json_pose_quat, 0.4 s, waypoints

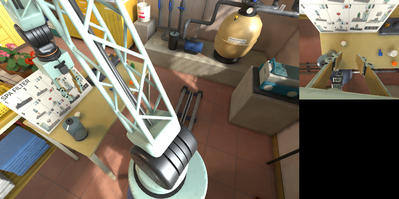R 602 -174 1032, 1 -2 -100, -15 -99 2, 58. Base. Camera 11 140 1623, 25 -57 -78, -92 -40 0
{"arm": {"position": [0.602, -0.174, 1.032], "rotation": [0.011, 0.997, -0.077, 0.006], "gripper": 0.058}, "base": [0.000, 0.000, 0.000]}

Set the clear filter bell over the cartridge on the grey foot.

{"arm": {"position": [0.552, -0.044, 1.012], "rotation": [-0.001, 0.998, -0.056, 0.000]}}
